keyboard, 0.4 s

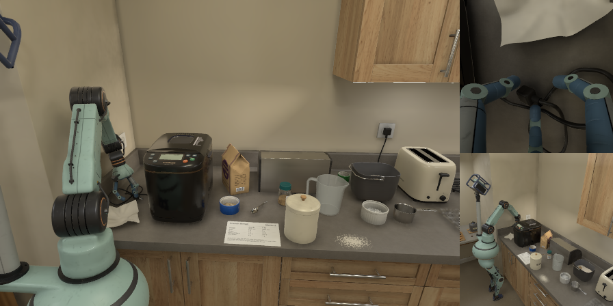R -467 662 1155, 25 96 -13, -84 29 46, 53, tips 0 -35 147, 30 18 146, -31 16 147. Base. Camera 699, 0 37 93, 100 1 0

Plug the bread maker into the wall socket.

> d2 w1 k2 q3 z2 middle 0 1 -1
